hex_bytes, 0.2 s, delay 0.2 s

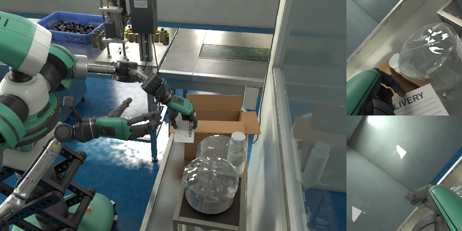R -95 532 735, 66 -5 75, 75 -2 -66, 96, tips 15 -12 123, 21 106 124, 4 106 125, -13 107 122, -28 104 102. L 36 771 942, 9 99 10, -99 8 15, 37, tips 16 -11 124, 15 -82 125, 6 -44 66, -10 -41 59, -21 -40 54. Camera 1736, -1 61 80, 100 1 0

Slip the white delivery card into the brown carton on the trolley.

80080080080080080000080080080080080080080080080080080080080080080060E73985784E6387CDC42800800800800800800800800800800800800800800800
